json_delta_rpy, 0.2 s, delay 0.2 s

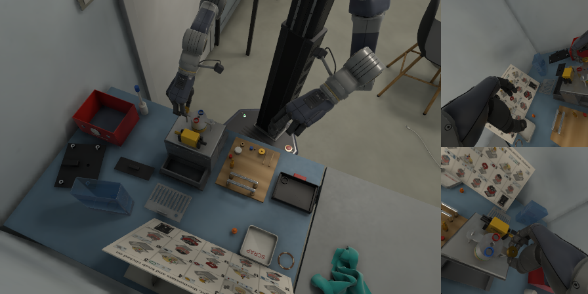R 508 -76 225, -1 1 -100, 97 25 -1, 18, tips 13 30 125, 24 63 126, 6 62 125, -10 42 56, -22 42 51. L 457 269 414, 25 -9 -97, -91 33 -26, 64, tips 15 -7 125, 24 -86 126, 7 -86 126, -10 -41 66, -21 -39 59. Base. Camera 898 404 1068, -38 -30 -88, -67 74 4

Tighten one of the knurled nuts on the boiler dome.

{"right": {"position": {"x": 0.4, "y": 0.0, "z": -0.1}, "rotation": {"roll": -0.1, "pitch": 0.0, "yaw": -21.5}, "grip": 0.03, "thumb": {"thumb_x": 1.0, "thumb_y": 0.2, "thumb_z": -0.8}, "index": {"index_x": -0.6, "index_y": 0.2, "index_z": -0.9}, "middle": {"middle_x": 0.1, "middle_y": -1.3, "middle_z": -0.8}}}
